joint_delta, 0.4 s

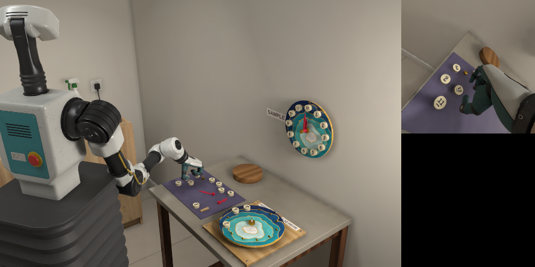R joints 23 -7 66 -32 -61 46, 566 -230 838, 0 0 -100, 81 -59 0, 22, tips 17 21 106, 17 73 108, 7 44 74, -10 40 66, -21 39 60. Torso joints 440. Base. Camera -821 -797 1729, 85 32 -41, 34 -94 -4

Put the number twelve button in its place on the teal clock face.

R505495478503526491501t500500500i500500500m500500499r500500500l500500500 B500500500
